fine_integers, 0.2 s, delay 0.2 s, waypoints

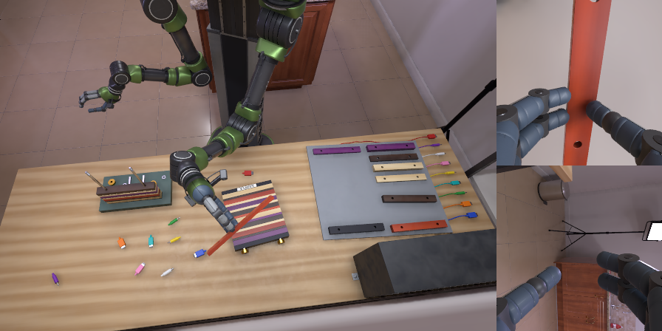R 359 -552 968, 62 -74 -26, 17 -20 97, 34, tips 0 -26 146, 12 25 146, -12 25 146. L 733 283 1247, 48 85 -19, 27 6 96, 14, tips 0 15 143, 12 -16 145, -12 -16 146. Base. Camera 899 387 1923, -45 -15 -88, -32 95 0
35910,-55176,96764,17477,6408,4872,3432,0,-2649,14575,1151,2493,14647,-1152,2494,14647,73292,28271,124658,8059,21343,18629,1438,0,1507,14332,1152,-1638,14540,-1152,-1642,14551,0,0,0

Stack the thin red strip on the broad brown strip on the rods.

35911,-55160,96771,17464,6411,4881,3403,0,-2614,14491,1152,2449,14592,-1151,2449,14592,72519,13556,121285,10001,23881,14864,6,0,-1291,12635,1152,320,13791,-1151,221,13865,-15,26,4
